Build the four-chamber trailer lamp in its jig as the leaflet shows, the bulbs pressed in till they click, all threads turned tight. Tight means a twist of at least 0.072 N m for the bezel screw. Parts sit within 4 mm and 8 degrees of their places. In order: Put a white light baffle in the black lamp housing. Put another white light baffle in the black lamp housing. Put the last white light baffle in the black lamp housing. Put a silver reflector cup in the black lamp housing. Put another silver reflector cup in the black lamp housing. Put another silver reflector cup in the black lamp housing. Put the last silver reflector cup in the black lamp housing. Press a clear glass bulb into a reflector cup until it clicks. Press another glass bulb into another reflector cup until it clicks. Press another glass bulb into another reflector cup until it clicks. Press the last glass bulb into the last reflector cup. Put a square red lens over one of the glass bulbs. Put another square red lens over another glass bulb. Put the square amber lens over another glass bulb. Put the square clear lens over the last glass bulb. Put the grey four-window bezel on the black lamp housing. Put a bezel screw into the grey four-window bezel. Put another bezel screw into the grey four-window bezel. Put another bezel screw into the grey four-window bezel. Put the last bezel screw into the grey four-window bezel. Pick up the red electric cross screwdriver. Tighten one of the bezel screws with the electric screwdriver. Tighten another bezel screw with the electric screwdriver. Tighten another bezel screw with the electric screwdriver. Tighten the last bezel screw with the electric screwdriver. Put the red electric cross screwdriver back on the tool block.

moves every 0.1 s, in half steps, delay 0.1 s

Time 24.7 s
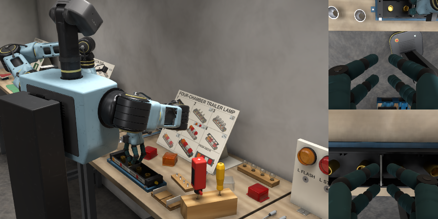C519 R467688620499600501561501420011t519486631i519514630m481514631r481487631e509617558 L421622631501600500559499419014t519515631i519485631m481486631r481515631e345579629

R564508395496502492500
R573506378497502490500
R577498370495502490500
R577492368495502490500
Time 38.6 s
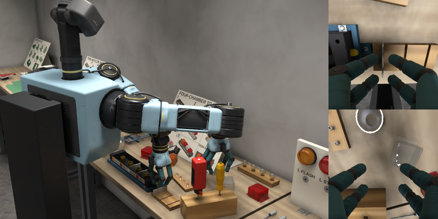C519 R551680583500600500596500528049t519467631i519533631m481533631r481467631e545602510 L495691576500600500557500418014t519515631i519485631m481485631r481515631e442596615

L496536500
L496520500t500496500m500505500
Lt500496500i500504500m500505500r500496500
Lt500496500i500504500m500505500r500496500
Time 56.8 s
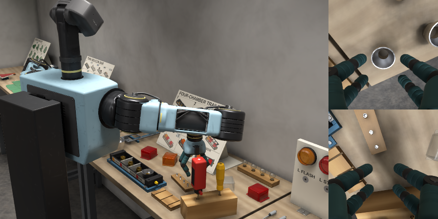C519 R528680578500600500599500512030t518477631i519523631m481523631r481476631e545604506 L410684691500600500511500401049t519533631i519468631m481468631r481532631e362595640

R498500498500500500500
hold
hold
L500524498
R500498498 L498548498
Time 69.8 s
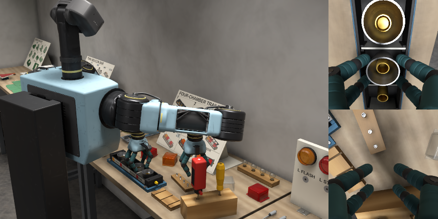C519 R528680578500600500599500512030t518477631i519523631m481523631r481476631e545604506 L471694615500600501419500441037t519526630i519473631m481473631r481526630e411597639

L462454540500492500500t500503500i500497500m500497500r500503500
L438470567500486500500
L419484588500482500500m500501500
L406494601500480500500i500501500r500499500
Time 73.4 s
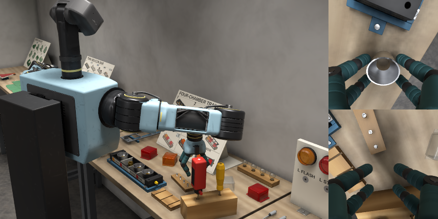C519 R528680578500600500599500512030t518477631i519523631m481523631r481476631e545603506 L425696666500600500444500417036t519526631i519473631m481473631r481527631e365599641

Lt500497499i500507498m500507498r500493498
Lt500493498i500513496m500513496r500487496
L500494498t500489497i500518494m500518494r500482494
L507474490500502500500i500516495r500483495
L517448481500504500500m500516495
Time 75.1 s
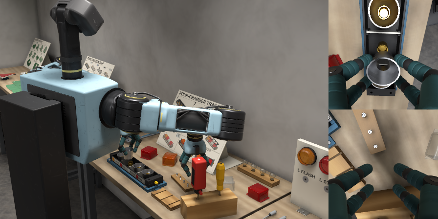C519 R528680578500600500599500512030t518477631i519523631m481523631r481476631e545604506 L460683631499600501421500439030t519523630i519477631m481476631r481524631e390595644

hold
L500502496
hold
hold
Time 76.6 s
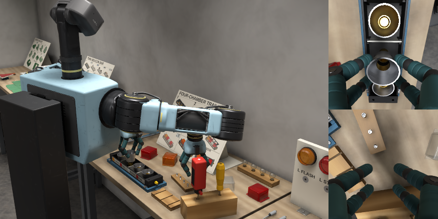C519 R528680578500600500599500512030t518477631i519523631m481523631r481476631e545604506 L461685629500600500420500441030t519523630i519477631m481476631r481524631e394597644

L498552498t500493499i500512497m500512497r500488497
L500540498t500498499i500504499m500504499r500496499
L498524498t500501500i500499500m500499500r500501500
Lt500503500i500497500m500497500r500503500
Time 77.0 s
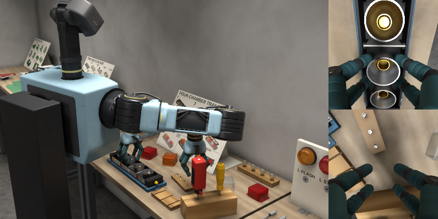C519 R528680578500600500599500512030t518477631i519523631m481523631r481476631e545604506 L461692629500600500420500441031t519524631i519476631m481476631r481524631e396600643

Lt500503500i500497500m500497500r500503500
hold
hold
Li500498500m500497500r500502500
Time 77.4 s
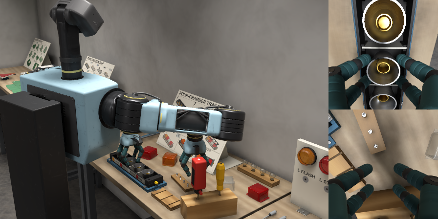C519 R528680578500600500599500512030t518477631i519523631m481523631r481476631e545604506 L461694629500600500420500441036t519527630i519474631m481474631r481526631e396600643

Li500497500
R502500498 L498496500r500503500
R522500497 L498478500m500496500
R550500497 L498456502t500507500i500491500m500491500r500509500
R584498497 L493442510500498500500t500514500i500484500m500484500r500515500
R612498494 L487440523500496500500i500487500m500488500r500512500
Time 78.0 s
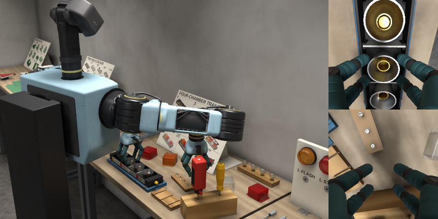C519 R530680578500600500599500512030t518477631i519523631m481523631r481476631e545604506 L461691629500600500420500440041t519529630i519471631m481470631r481530631e395599644

R629498487e502488492 L471462554500492502500
R635498477 L457484584500490500500i500497500
R632498461 L444494609500486500500
R627496447 L437492621500484500500
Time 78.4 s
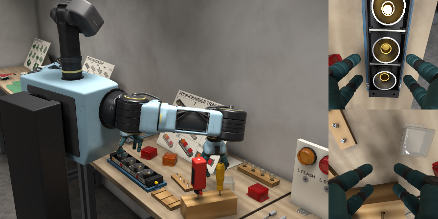C519 R546680577499600500599501512030t518477631i519523631m481523631r481476631e545602504 L459684634500600500421500439065t519541630i519459631m481459631r481541631e389596644

R616498426 L435484625500482500500e444492499
R607498410 L435480625500484500500e454488499
R598500397 L437478623500484500500
R588500395 L439480619502484500500
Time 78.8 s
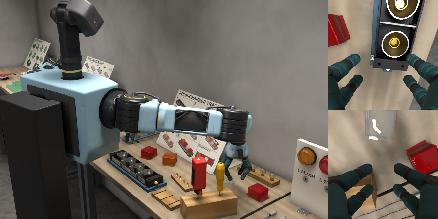C519 R568680568499600500599501512030t518477631i519523631m481523631r481476631e545601498 L449683655500600500427500431066t519541630i519458631m481459631r481541631e380595644

R573498408 L446482603502486500500
R556498425 L455486584502488500500
R535498452 L471492554
R518500473
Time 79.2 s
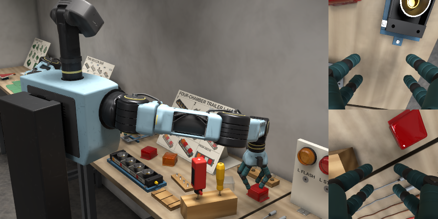C519 R580680555500600500599500512030t518477631i519523631m481523631r481476631e545601489 L441680670500600500432500427066t519541630i519458631m481459631r481541631e375594644

hold
hold
hold
hold
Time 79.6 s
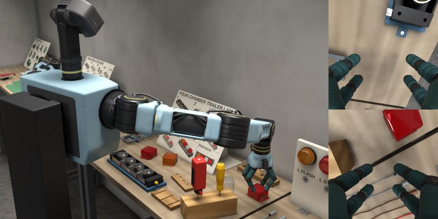C519 R583680550500600500599500512030t518477631i519523631m481523631r481476631e544601488 L438680675500600500434500425066t519541630i519458631m481459631r481541631e374595644

hold
hold
R496498500
hold
hold
R498498500
hold
R498498500
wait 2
B503499503
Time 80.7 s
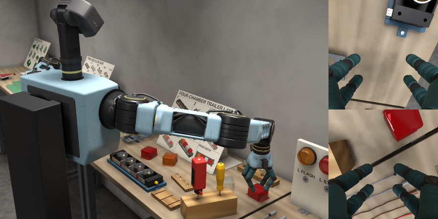C519 R583680550500600500599500512030t518477631i519523631m481523631r481476631e544601488 L438680675500600500434500425066t519541630i519458631m481459631r481541631e374595644

B512498511
B525496522
L502502504 B537494532
B544493539
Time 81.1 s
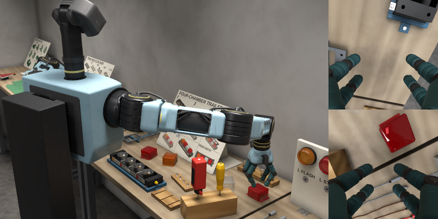C519 R585679557500600500599500515030t518477631i519523631m481523631r481476631e549601495 L437679678501600501436501423066t519541630i519458631m481459631r481541631e375595645

B546493540
B541493536
L492496494500500500500 B532494528
B519497517
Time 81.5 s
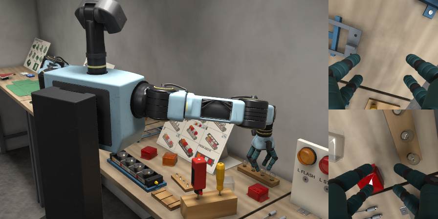C519 R595681589500600499597501525030t518477631i519523631m481523631r481476631e565601521 L435680693500600500445500417066t519541630i519458631m481459631r481541631e375595652

hold
hold
hold
hold
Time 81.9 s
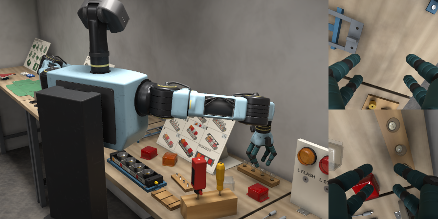C519 R596680596500600500596500528030t518477631i519523631m481523631r481476631e568601528 L432679695500600500447500415066t519541630i519458631m481459631r481541631e374594654

hold
hold
hold
hold
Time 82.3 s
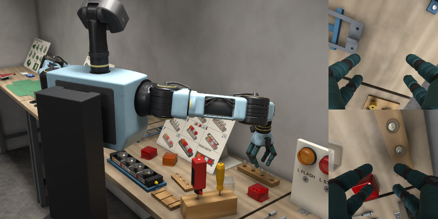C519 R596680597500600500596500528030t518477631i519523631m481523631r481476631e568601529 L433680696500600500447500415066t519541630i519458631m481459631r481541631e375595654

hold
L498498498
hold
hold
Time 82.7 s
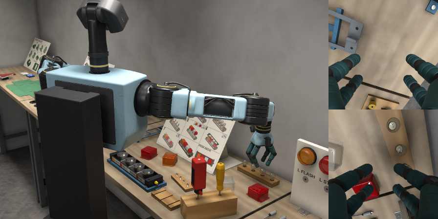C519 R596680596500600500596500528030t518477631i519523631m481523631r481476631e568601529 L432679695500600500447500415066t519541630i519458631m481459631r481541631e375595654

hold
R514500493500506500500
R531502488500512500500
R553504481500520500500
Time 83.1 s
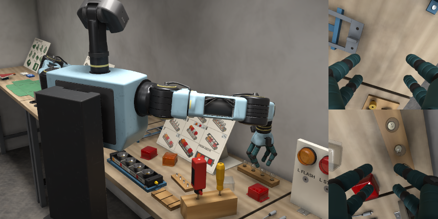C519 R597680596500600500596500527030t518477631i519523631m481523631r481476631e568601529 L432680695500600500447500415066t519541630i519458631m481459631r481541631e375595654

R567506478500524500500
R567506478500524498500
R557504481502520498500
R535502486502514498500
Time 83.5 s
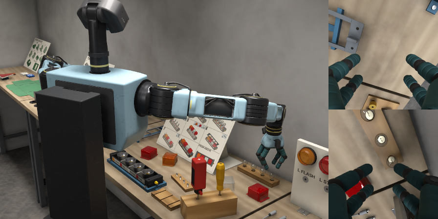C519 R607681593499600500599501515030t518477631i519523631m481523631r481476631e568602531 L433680695500600500447500415066t519541630i519458631m481459631r481541631e375595654

hold
R504498496
R500498498
hold
hold
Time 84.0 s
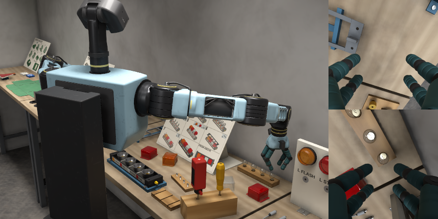C519 R610681592500600500599500511030t518477631i519523631m481523631r481476631e568603532 L432680695500600500447500415066t519541630i519458631m481459631r481541631e375595654

R498524498
R498548496498500500500
R498566496
R500566498t500504500i500496500m500495500r500505500
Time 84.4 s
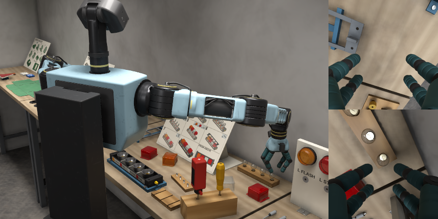C519 R611685592500600500599500511030t518477631i519523631m481523631r481476631e568604533 L432680695500600500447500415066t519541630i519458631m481459631r481541631e375595654

R498550498
R498530498t500504500i500495500m500495500r500505500
Rt500504500i500496500m500495500r500505500
Rt500504500i500496500r500504500
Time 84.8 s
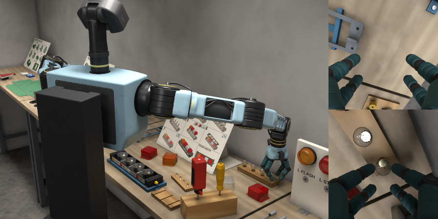C519 R611693592500600499599500511022t518481631i519519631m481518631r481481631e567607536 L433680695500600500447500415066t519541630i519458631m481459631r481541631e375595654

Rt500504499i500494498m500494498r500506498
Rt500508497i500486495m500488495r500512495
Rt500511495i500480491m500484492r500516492
Ri500481492m500487494r500513494
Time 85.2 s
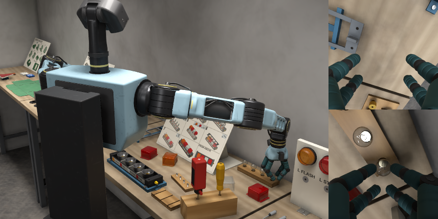C519 R611693592500600500599500511019t518483631i519518631m481512629r481488629e567608536 L432680695500600500447500415066t519541630i519458631m481459631r481541631e375595654

R498494498t500512495i500480492m500491496r500509496
R498474498r500508497
R494450498t500512496
R474432501500494500500
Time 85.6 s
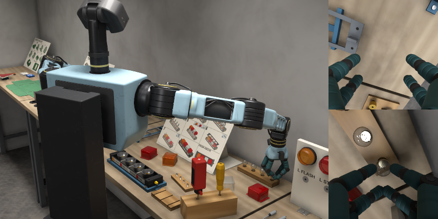C519 R611692592500600499599500511018t518483630i519517630m481506627r481494627e567607536 L433680695500600500447500415066t519541630i519458631m481459631r481541631e375595654

R448428503500488500500
R414444505500480500500
R384462506500472500500
R363480508500468500500
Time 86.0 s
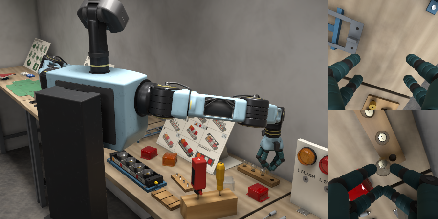C519 R603682593501600500598499517018t518483630i519517630m481506627r481494627e568603529 L432680695500600500447500415066t519541630i519458631m481459631r481541631e375595654

R353488508500466502500
R349494510500464502500
R347496510500464502500e499496488
R347498510500464502500e500498498
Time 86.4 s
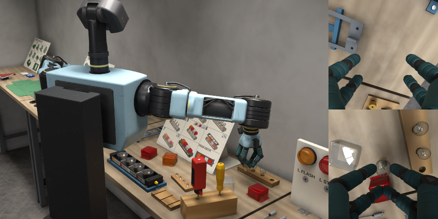C519 R581680594501600500594499535018t518483630i519517630m481506627r481494627e568601522 L432680695500600500447500415066t519541630i519458631m481459631r481541631e375595654

R347498510500464502500e501500510
R347498510500464502500e503502522
R347498508500464502500
R349496508500464502500
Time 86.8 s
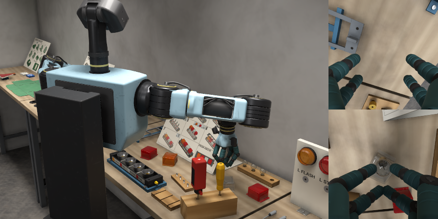C519 R558680595501600500586499552018t518483630i519517630m481506627r481494627e568601523 L432680695500600500447500415066t519541630i519458631m481459631r481541631e375594654

R349496508500464502500
R349496508500464502500
R349496510500464502500
R351496510500464502500
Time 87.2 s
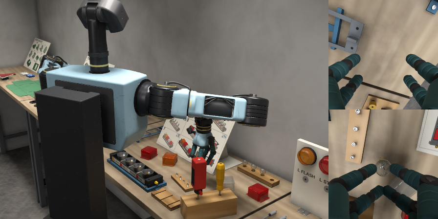C519 R538679597501600500576499565018t518483630i519517630m481506627r481494627e568602530 L432680695500600500447500415066t519541630i519458631m481459631r481541631e375594654

R351496510500464502500e486518603
R351496508500464502500
R351498508500464502500
R353502508500464502500
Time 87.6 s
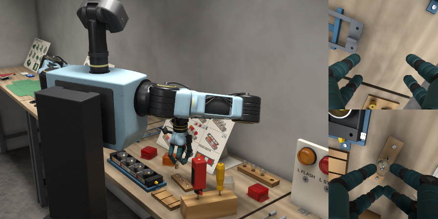C519 R513679598501600500560499580018t518483630i519517630m481506627r481494627e566606544 L432680696500600500447500415066t519541630i519458631m481459631r481541631e375595654

R359510506500466502500
R378514505500470502500
R404518505500476502500
R438512501
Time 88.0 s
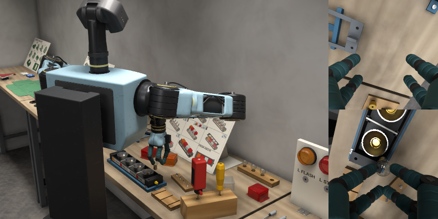C519 R492681600501600500545500589018t518483630i519517630m481506627r481494627e558610563 L432680696500600500447500415066t519541630i519458631m481459631r481541631e375595654

R468508500
R488502497
hold
hold
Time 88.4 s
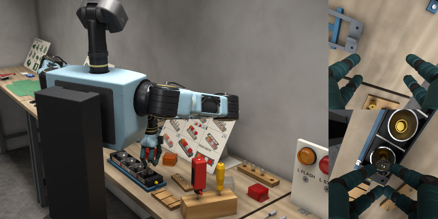C519 R486682600500600500541500591018t518483630i519517630m481506627r481494627e554613569 L432680696500600500447500415066t519541630i519458631m481459631r481541631e375595654

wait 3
R502500496
R504500496
hold
hold
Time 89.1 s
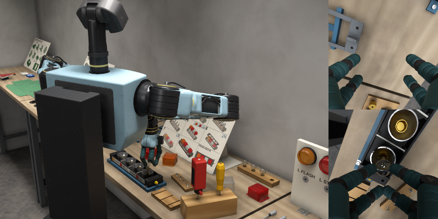C519 R486682600500600500541500591018t518483630i519517630m481506627r481494627e554613569 L432680696500600500447500415066t519541630i519458631m481459631r481541631e375595654

R500500498
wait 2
R500514498t500521491i500468483m500480488r500520488
R498528498t500532481i500455466m500467473r500533473
R498536498t500534479i500452462m500465469r500535469
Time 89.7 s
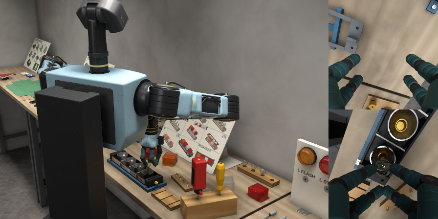C519 R486682600500600500541500591018t518483630i519517630m481506627r481494627e554613568 L432680696500600500447500415066t519541630i519458631m481459631r481541631e375595654

R498536498t500532481i500454465m500467472r500533472
R500528498t500526486i500459472m500473479r500528479
R500522498t500521491i500466481m500479487r500521487
R500514496t500516494i500473487m500486492r500514492
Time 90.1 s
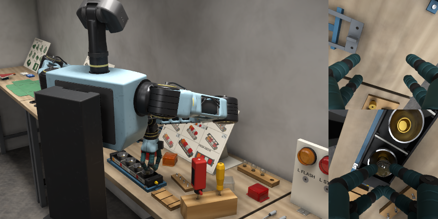C519 R486688600500600499541500591016t518484630i519517630m481504627r481495627e553616569 L432680696500600500447500415066t519541630i519458631m481459631r481541631e375595654

R500512496
R502516496t500520491i500468483m500481488r500519488
R502518498t500524488i500464478m500476484r500524484
R504520498t500527486i500460474m500472480r500528480
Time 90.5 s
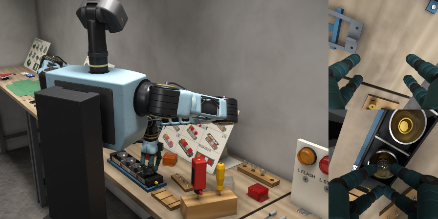C519 R485689600499600500541500591017t518484630i519517630m481505627r481495627e553616568 L432680695500600500447500415066t519541630i519458631m481459631r481541631e375595654

R502522498t500530483i500457469m500469475r500531475
Rt500533480i500454464m500466470r500534470
R504520496t500534479i500453462m500465468r500536468
R504510496
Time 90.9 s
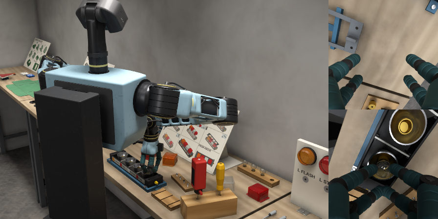C519 R485689600499600501540500591016t518484629i519516630m481504627r481495627e553616568 L432680695500600500447500415066t519541630i519458631m481459631r481541631e375595654

R504502496r500535468
R504500496
hold
hold
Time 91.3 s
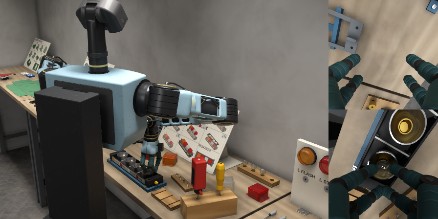C519 R485689600499600501540500591016t518485629i519516630m481504627r481495627e553616568 L432680696500600500447500415066t519541630i519458631m481459631r481541631e375595654

hold
R504502496500500498500
hold
hold
R504498496
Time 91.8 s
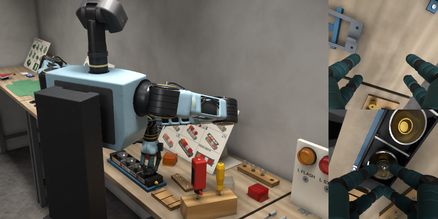C519 R485689600500600500540500591016t518485629i519516630m481504627r481495627e553616568 L432680696500600500447500415066t519541630i519458631m481459631r481541631e375595654

R504496496
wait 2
Rt500526486i500461474m500471478r500529478
R504498498t500510496i500485494m500489494r500511494
Rt500499500i500501500m500501500r500499500
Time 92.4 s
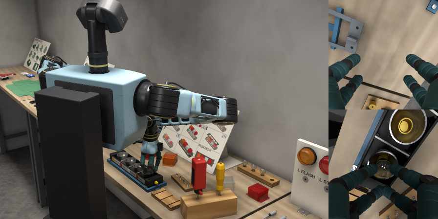C519 R485689600500600500540500592016t519484630i519516630m481504627r481495627e553616568 L432680696500600500447500415066t519541630i519458631m481459631r481541631e375595654

Rt500497500i500503500m500503500r500497500
Rt500496500i500505500m500504500r500496500
R502500498t500494500i500507500m500512502r500488502
Rt500493501i500504501m500514503r500487503
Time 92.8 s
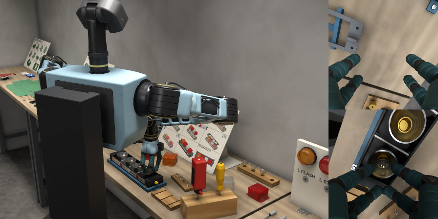C519 R486689600500600500540500591025t519479630i519521630m481508627r481491628e553616568 L432680696500600500447500415066t519541630i519458631m481459631r481541631e375595654

R500496496t500497501m500512503r500488503
R500474496t500500501m500508502
R504450496t500500501i500499500m500503501r500497501
R520436497500504500500t500501500i500499500m500503501r500498501
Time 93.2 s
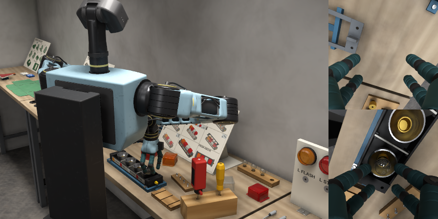C519 R486688600500600500540500591033t519475631i519524631m481521630r481479631e553616568 L432680696500600500447500415066t519541630i519458631m481459631r481541631e375595654

R546436497500510500500t500501500i500500499
R582456499500518500500i500501500m500501500r500499500
R616476498500524500500i500501500
R638494498500530500500
